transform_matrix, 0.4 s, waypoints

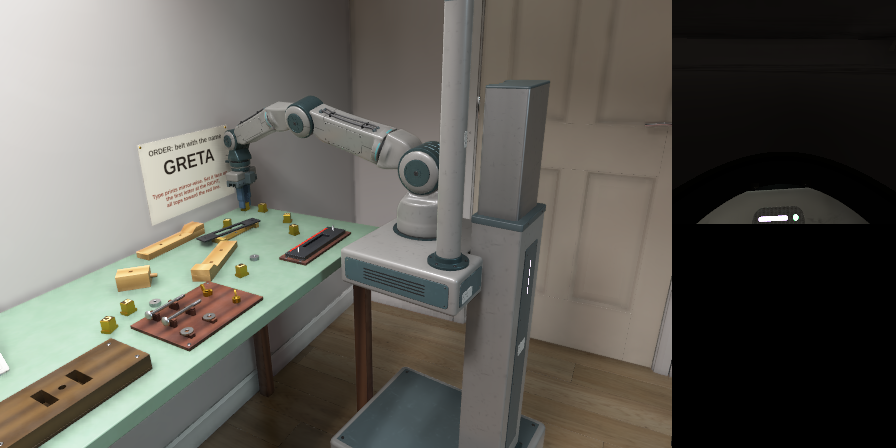R 763 -9 25, -1 -1 -100, 21 -98 1, 23. Base. Camera -496 1050 545, 59 -73 -35, -79 -62 -4
matrix: 0.977 0.215 -0.008 0.763 0.215 -0.977 -0.008 -0.009 -0.009 0.006 -1.000 0.025; gripper: 0.023
base: 0.000 0.000 0.000

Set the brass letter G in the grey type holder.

matrix: 0.977 0.215 -0.008 0.763 0.215 -0.977 -0.008 -0.009 -0.010 0.006 -1.000 0.037; gripper: 0.000
